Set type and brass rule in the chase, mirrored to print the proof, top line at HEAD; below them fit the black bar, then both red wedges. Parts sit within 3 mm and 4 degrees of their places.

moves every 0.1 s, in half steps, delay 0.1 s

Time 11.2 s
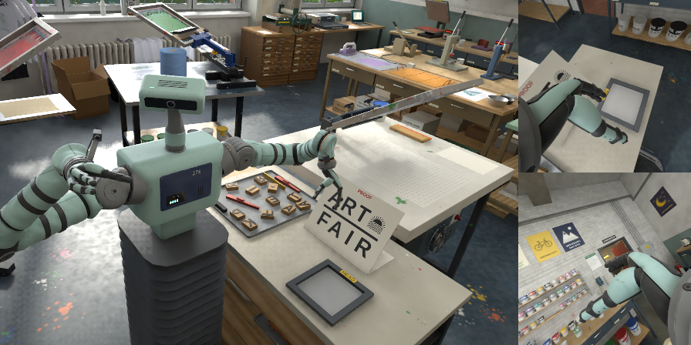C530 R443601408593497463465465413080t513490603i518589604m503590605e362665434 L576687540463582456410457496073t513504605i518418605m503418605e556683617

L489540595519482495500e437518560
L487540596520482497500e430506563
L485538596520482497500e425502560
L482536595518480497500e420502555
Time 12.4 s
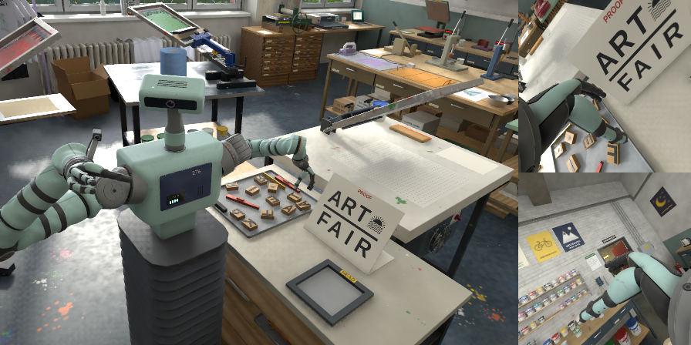C530 R443601408593497463465465413080t513490603i518589604m503590605e362665434 L565714605482597481422474443073t513504604i518418605m503418605e505695644

L476536594518476501500e431542480
L476536594520476500500e438546472
L474536594521476502500e449552464
L474538594519476503500
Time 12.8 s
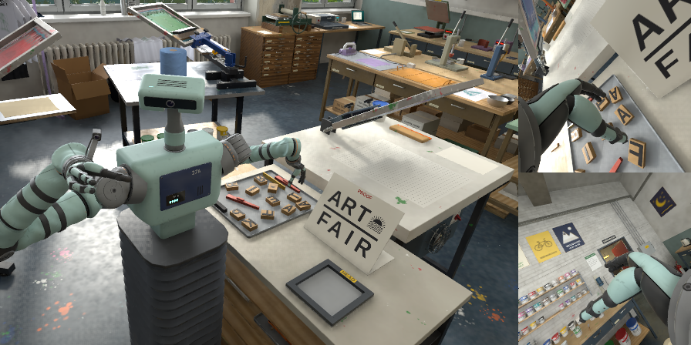C530 R443601408593497463465465413080t513490603i518589604m503590605e362665434 L560722626484598491434482427073t513504604i518418605m503418605e490704640

L472538594519474503500
L472536592519474505500
L472536592519474507500
L472536594519474505500e480514481
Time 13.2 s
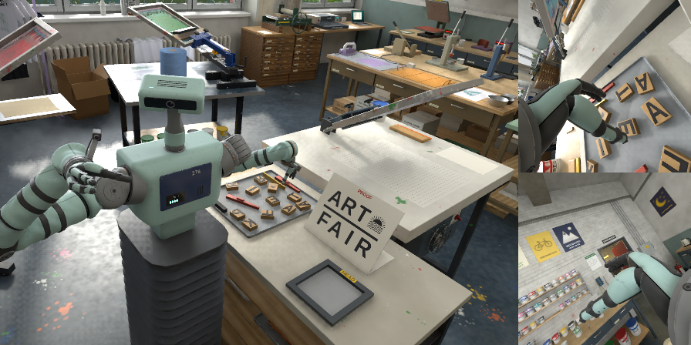C530 R443601408593497463465465413080t513490603i518589604m503590605e362665434 L554730647481598500449491414073t513504604i518418605m503418605e482713632

L472536594519474505500e483508487
L470536593519472507500e488496500
L469536591519474507500
L472532584518476507500
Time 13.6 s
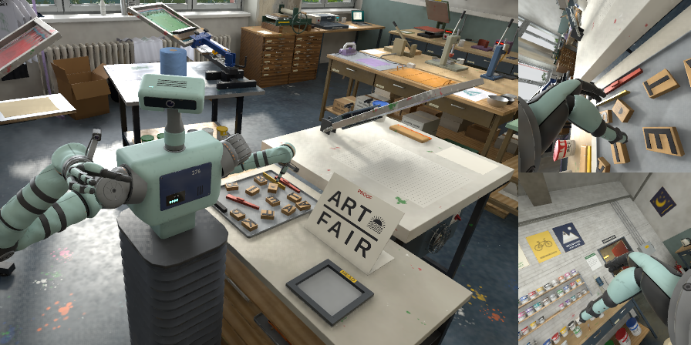C530 R443601408593497463465465413080t513490603i518589604m503590605e362665434 L547738668475597509468500405074t513504604i518418605m503418605e479713631

L475528576516478507500
L481520554511484504500
L489512532507490503500
L495504515
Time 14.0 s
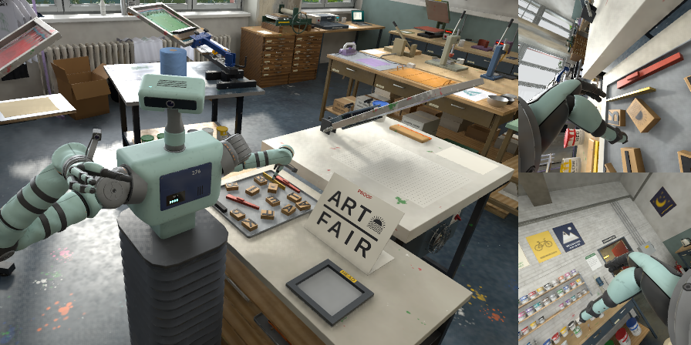C530 R443601408593497463465465413080t513490603i518589604m503590605e362665434 L542744683469594513481507402074t513504604i518418605m503418605e480711633

L498500502
hold
hold
hold
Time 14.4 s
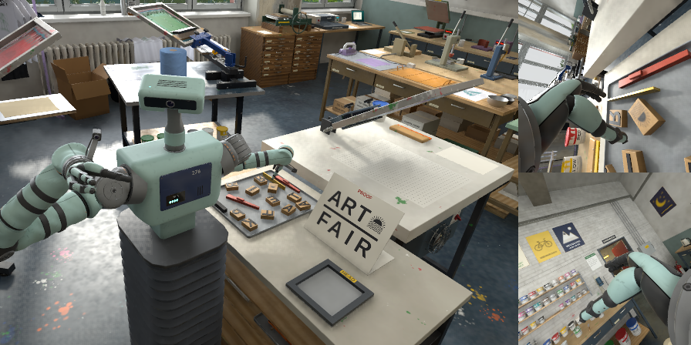C530 R443601408593497463465465413080t513490603i518589604m503590605e362665434 L542744684469594513482508402074t513504604i518418605m503418605e480711633

hold
hold
L502496500
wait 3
L502508498
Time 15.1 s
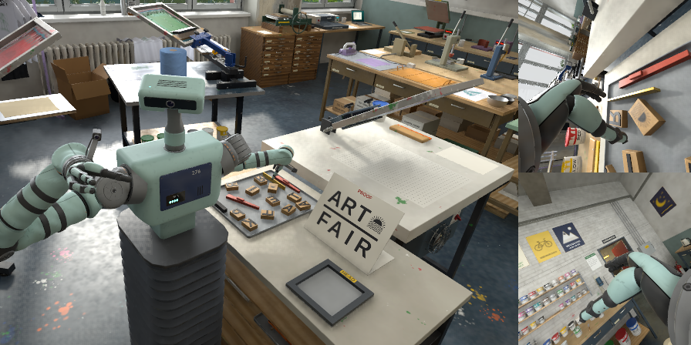C530 R443601408593497463465465413080t513490603i518589604m503590605e362665434 L542744684469594513482508402074t513504604i518418605m503418605e480711633

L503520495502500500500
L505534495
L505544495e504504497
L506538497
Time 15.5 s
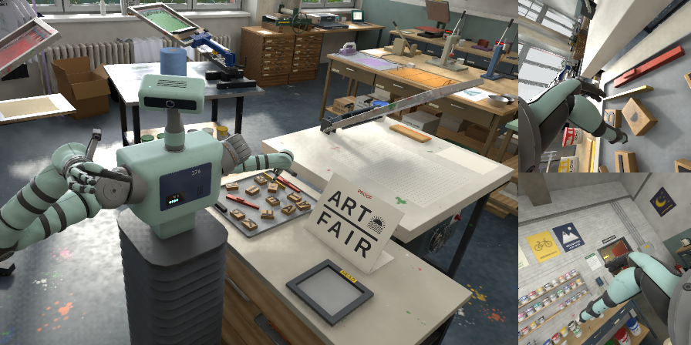C530 R443601408593497463465465413080t513490603i518589604m503590605e362665434 L542751683469594514482509402074t513504604i518418605m503418605e480712632

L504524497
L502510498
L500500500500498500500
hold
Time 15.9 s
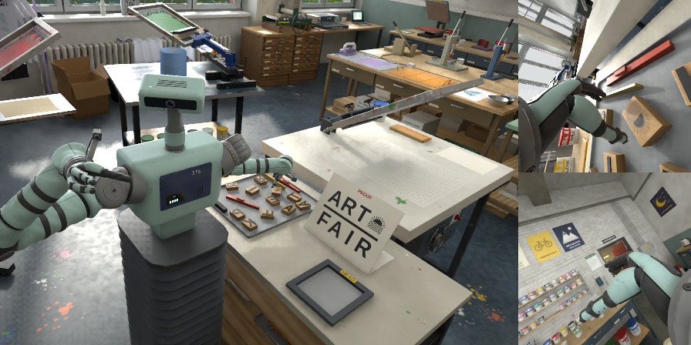C530 R443601408593497463465465413080t513490603i518589604m503590605e362665434 L543756683469594514483509402074t513504604i518418605m503418605e481713632

hold
L506494489
L514492477500498500500
L522492466500494500500
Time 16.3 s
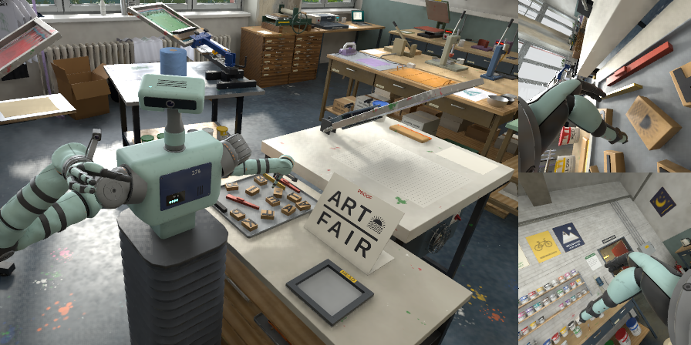C530 R443601408593497463465465413080t513490603i518589604m503590605e362665434 L544755681469594514484509402074t513504604i518418605m503418605e482714631

L529496456500492500500
L524500461500494500500
L516502475500496500500
L508502488
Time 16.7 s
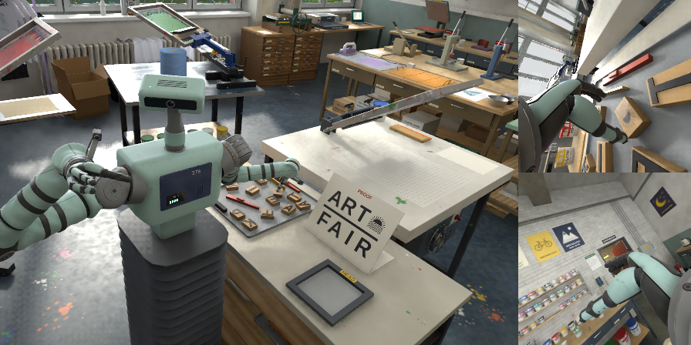C530 R443601408593497463465465413080t513490603i518589604m503590605e362665434 L549755673468594512489509401074t513504604i518418605m503418605e487720626

hold
L500498498
hold
L500500500
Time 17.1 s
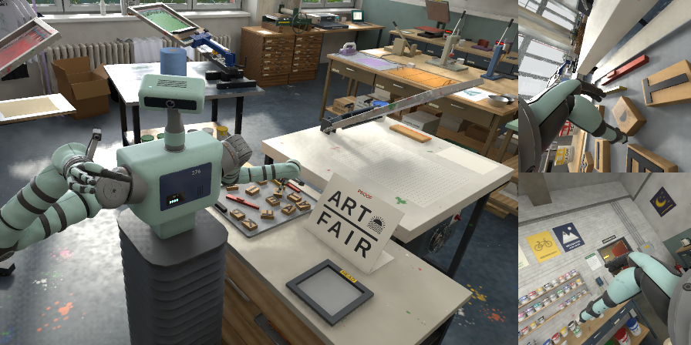C530 R443601408593497463465465413080t513490603i518589604m503590605e362665434 L549755673468594512489509401074t513504604i518418605m503418605e488720626

L500514500e497496505
L500528500e495496505
L500532500500500498500e496498501
L500530500t500497500i500503500m500503500
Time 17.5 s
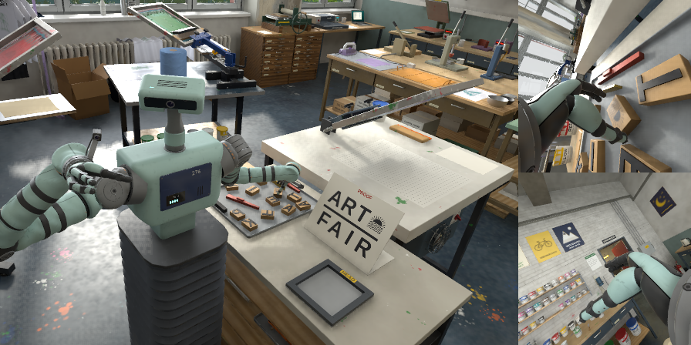C530 R443601408593497463465465413080t513490603i518589604m503590605e362665434 L549760673468594512489509401074t513504604i518418605m503418605e487720627

L500522500t500491500i500508500m500508500
L500514500t500495500i500503500m500501500
L500506500t500493500i500504500m500502500
Lt499499500m500502500
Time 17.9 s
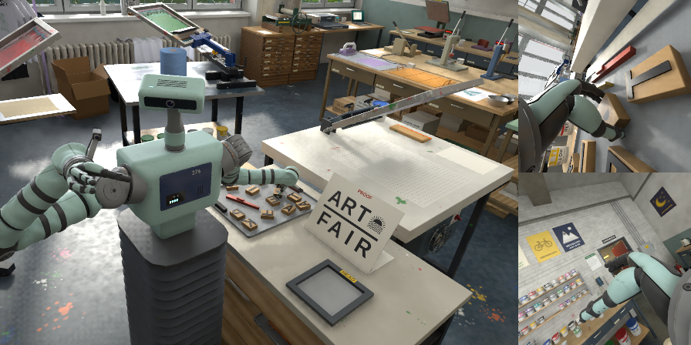C530 R443601408593497463465465413080t513490603i518589604m503590605e362665434 L549765673469594512489509401063t513497605i518423605m504422605e487720626

Lt500495500i500504500m500505500
Li500505500m500505500
Lt500501500i500499500m500505500
Lt500493500i500504500m500502500
Lt500484499i500509500m500504499
L502490500t501477498i500514500m500505500
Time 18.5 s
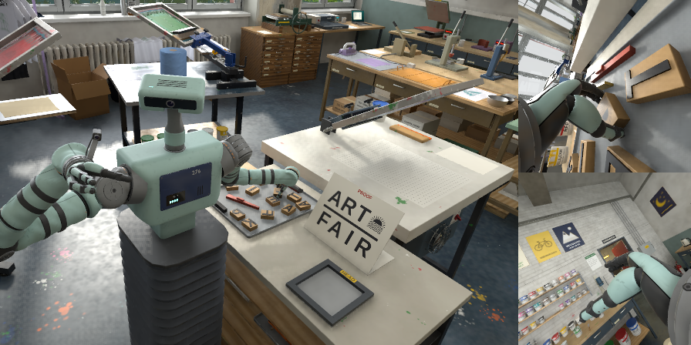C530 R443601408593497463465465413080t513490603i518589604m503590605e362665434 L549765673469594512489509401057t513496605i518426605m504426605e487720626

L500480500m500506499
L500468498t501478497i499514499m500509499
L500460498i499515499
L496468491500504500500
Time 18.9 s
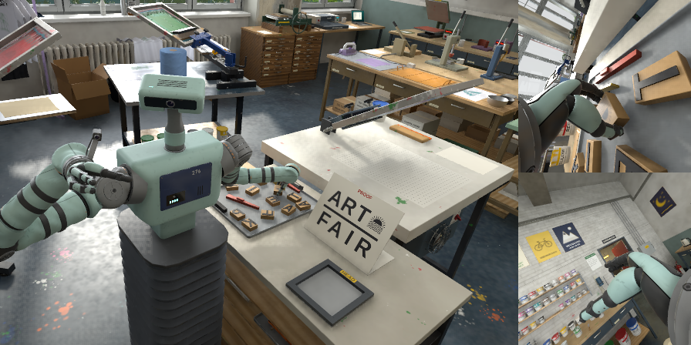C530 R443601408593497463465465413080t513490603i518589604m503590605e362665434 L549760673469594512489509401055t513493605i518427606m503426605e487720626

L493480481502510502500
L492486469504520501500e464490502
L493488459504530499500e452484506
L493490450502534500500e450482505
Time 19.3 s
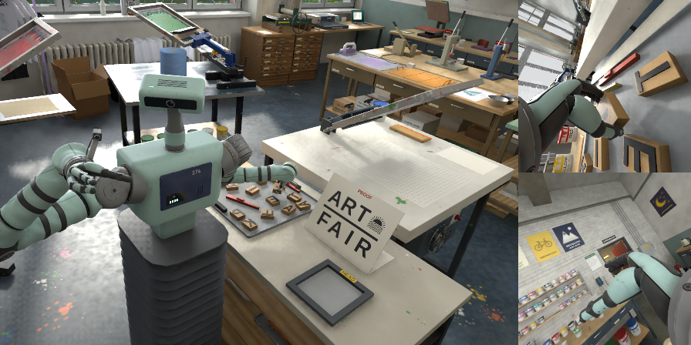C530 R443601408593497463464465413080t513490603i518589604m503590605e362665434 L547756668471594518477511403055t513494604i518427606m503426605e482719626

L495488446502536500500
L495488448502536500500
L497492448502536498500t501479498i500513499m500508499
L499492447502536498500
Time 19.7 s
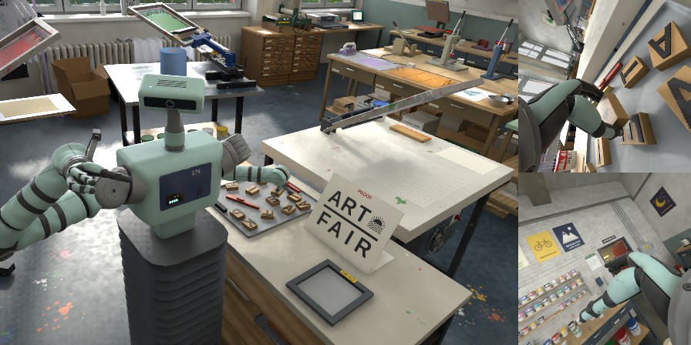C530 R443601408593497463464465413080t513490603i518589604m503590605e362665434 L546754656478594527452514414055t513494604i518427606m503426605e471714627

L499492449502536498500e464464515
L499492451502536498500
L501492449502538498500
L501492449502538498500
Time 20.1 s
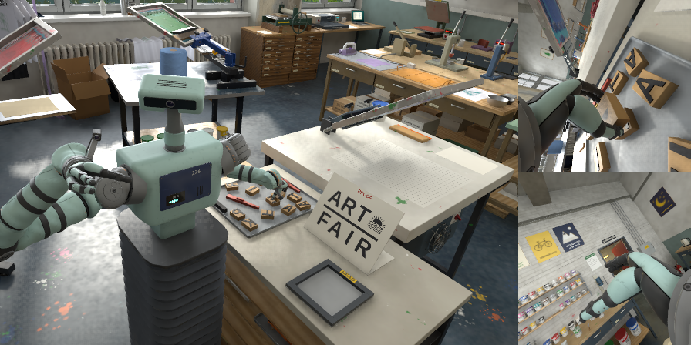C530 R443601408593497463464465413080t513490603i518589604m503590605e362665434 L546752644490593535427517433055t513494605i518427605m503426605e462706630

L501494451502536498500
L504494453500536498500e487460521
L504494453500538498500e489458520
L506496452500538498500e486470511
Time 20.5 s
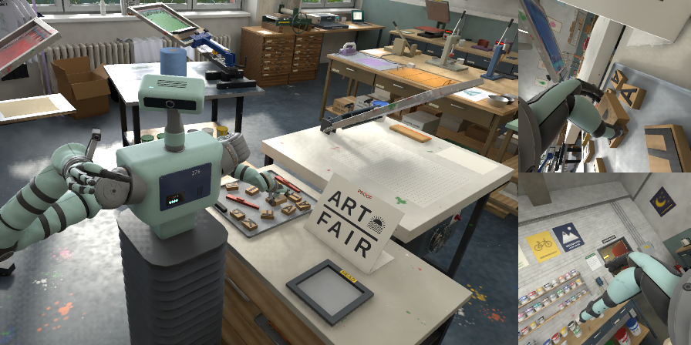C530 R443601408593497463465465413080t513490603i518589604m503590605e362665434 L547751633502593538412519457055t513494605i518427605m503426605e458698633

L506496454500538498500e481486495
L508494454500538498500e477500484
L508494454500536498500e476504482
L508496454500536498500e478506481
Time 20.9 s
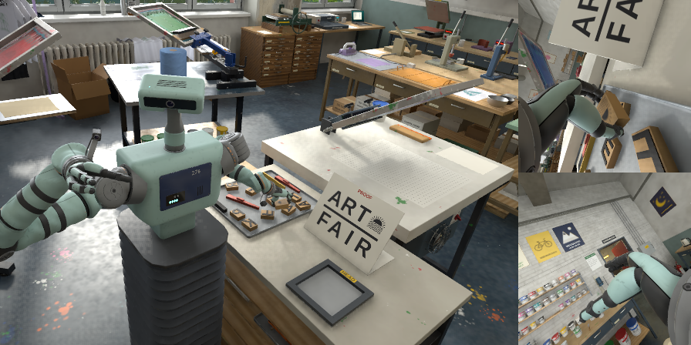C530 R443601408593497463464465413080t513490603i518589604m503590605e362665434 L548750624512592536404520480055t513494605i518427605m503426605e455697632

L508496454500538498500e483504483
L510496456500538498500e486502488
L512498455500536498500e495500497
L512498455498536498500e503498504
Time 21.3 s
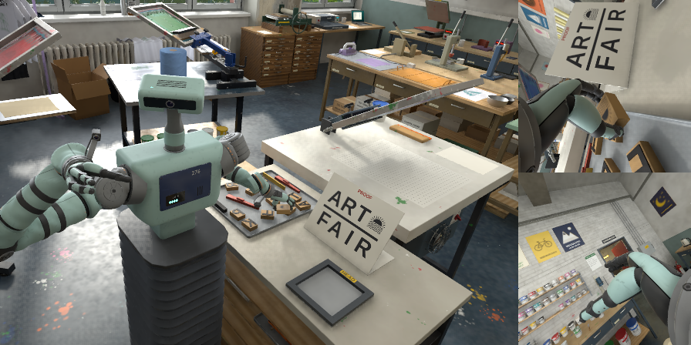C530 R443601408593497463464465413080t513490603i518589604m503590605e362665434 L550749614523592532403522508055t513494605i518427605m503426605e451698628

L513498457498538500500e510494512
L513498457500538500500e518492519
L513496457500536500500e520490523
L515496457498536500500e532486531
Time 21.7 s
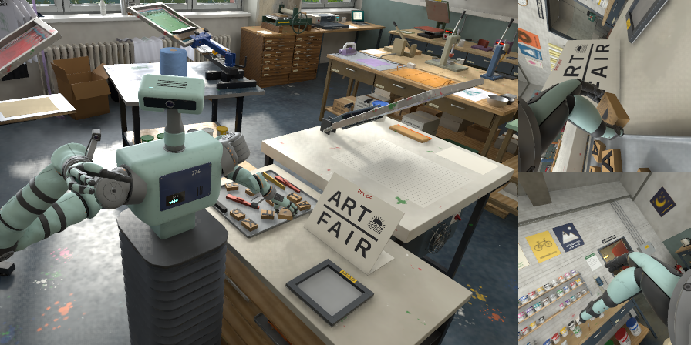C530 R443601408593497463465465413080t513490603i518589604m503590605e362665434 L553749603532592524409522535055t513494605i518427605m503426605e453697630

L515498457498538500500e543482537
L515500457500538500500e552480540
L515498457500536502500e560476542
L515498457500536502500e566474539
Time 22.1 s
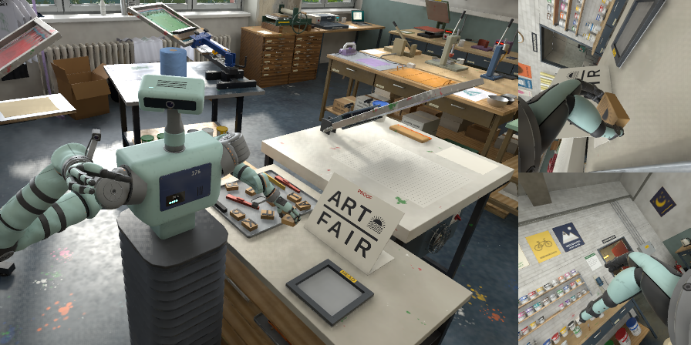C530 R443601408593497463465465413080t513490603i518589604m503590605e362665434 L556749593537592514422522559055t513494605i518427605m503426605e462694638

L517498458500536500500e573474536
L517498458500536502500e584468536
L517498456500538502500
L519498458500538502500
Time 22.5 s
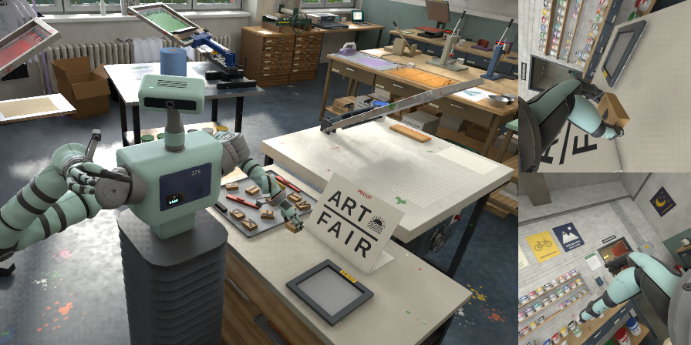C530 R443601408593497463465465413080t513490603i518589604m503590605e362665434 L560749582539592502445521581055t513494605i518427605m503426605e483686648

L519500458500536502500
L519498458500536502500
L519498456502536502500
L519500458502536500500
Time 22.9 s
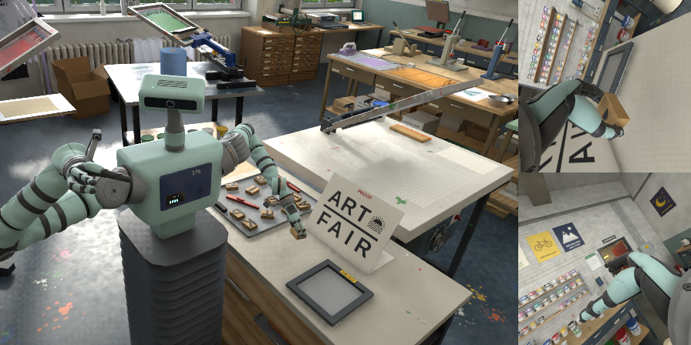C530 R443601408593497463465465413080t513490603i518589604m503590605e362665434 L564749574537593494466520592055t513494605i518427605m503426605e501679650

L521500458502536500500
L521500458502536502500
L523500457502536502500
L523502457502538502500
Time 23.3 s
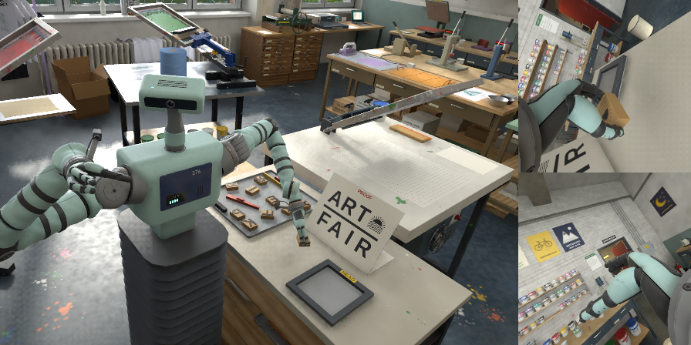C530 R443601408593497463465465413080t513490603i518589604m503590605e362665434 L568750564534593485493518598055t513494605i518427605m503426605e525668645

L523502457504538501500
L523502459504536499500
L523502459502536500500
L526500461504536499500e554490440
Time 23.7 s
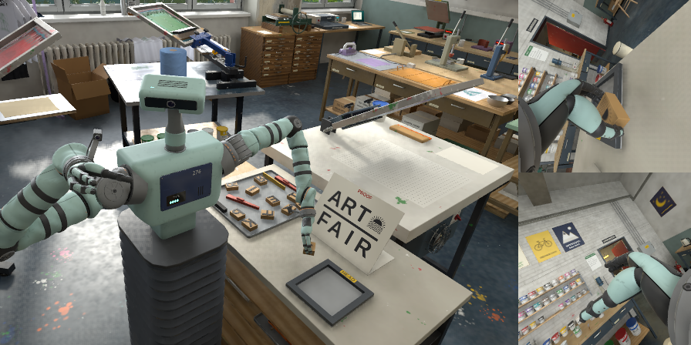C530 R443601408593497463465465413080t513490603i518589604m503590605e362665434 L573752554528593478522516596055t513494605i518427605m503426605e548658629

L528500465504534499500
L528502465504534499500
L528504463504536497500
L528504461504538497500
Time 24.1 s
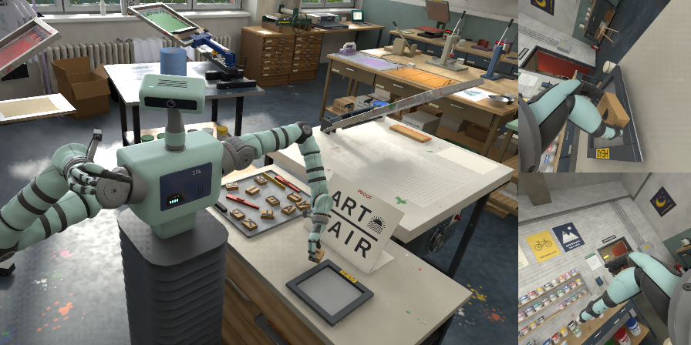C530 R443601408593497463465465413080t513490603i518589604m503590605e362665434 L580753545523594474547513587055t513494605i518427605m503426605e557659618

L530504460506536497500
L530506462506534497500
L527506469504530497500
L522506478502522498500
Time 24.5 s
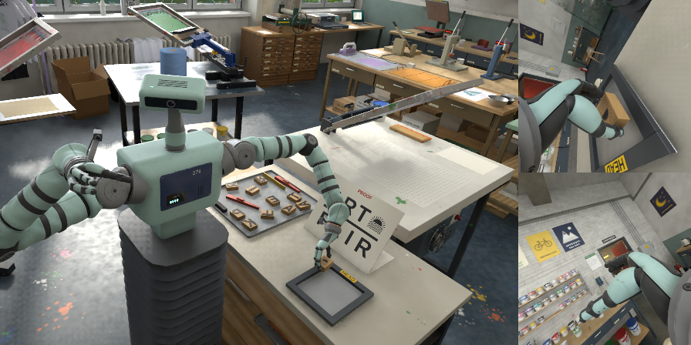C530 R443601408593497463465465413080t513490603i518589604m503590605e362665434 L587755536516594471571509570055t513494605i518427605m503426605e564669607

L516506487500514498500
L509502494500506498500
hold
hold
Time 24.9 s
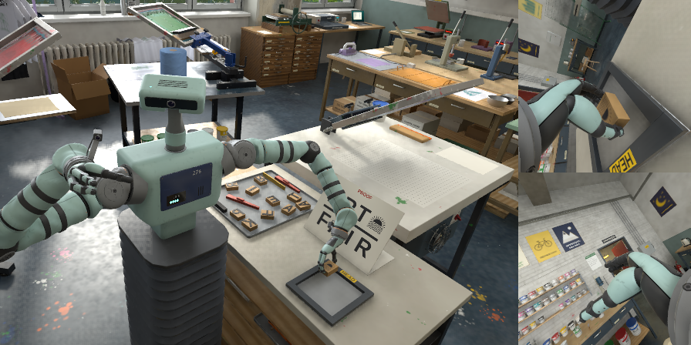C530 R443601408593497463465465413080t513490603i518589604m503590605e362665434 L590756534515594471575509565055t513494605i518427605m503426605e566672604

hold
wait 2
L498496502
L496496503
L496496503
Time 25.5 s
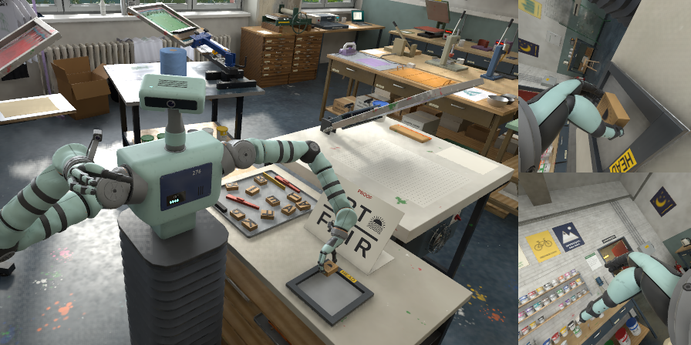C530 R443601408593497463465465413080t513490603i518589604m503590605e362665434 L590756534515594471575508565055t513494605i518427605m503426605e566672604

hold
hold
L491496506498502498500
L483496509497502496500
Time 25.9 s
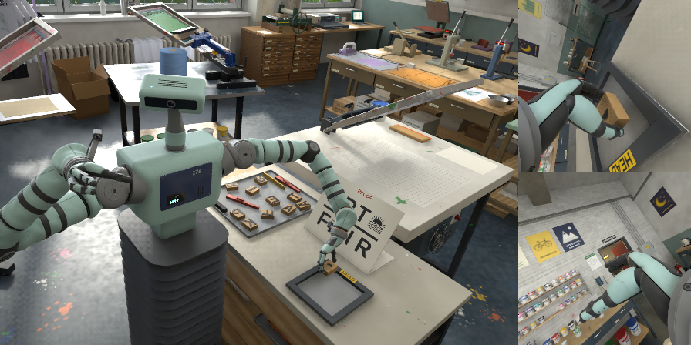C530 R443601408593497463465465413080t513490603i518589604m503590605e362665434 L589756535515594470576509565055t513494605i518427605m503426605e565672605

L487502508
L494510503
L498518500
L498524502
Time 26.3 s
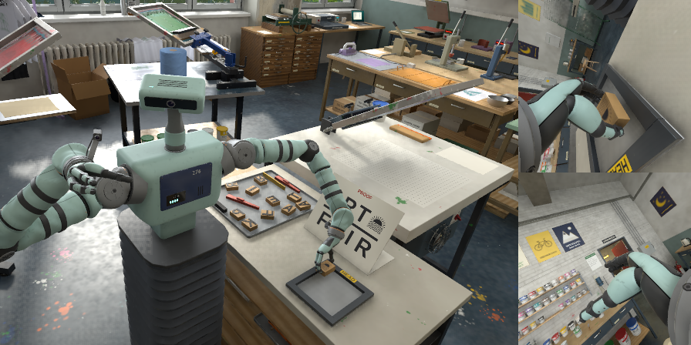C530 R443601408593497463465465413080t513490603i518589604m503590605e362665434 L588759536516594469576508564055t513494605i518427605m503426605e565673605

L498522502
L498516502
L496510503
L494504503t501483499i499510500m501506500
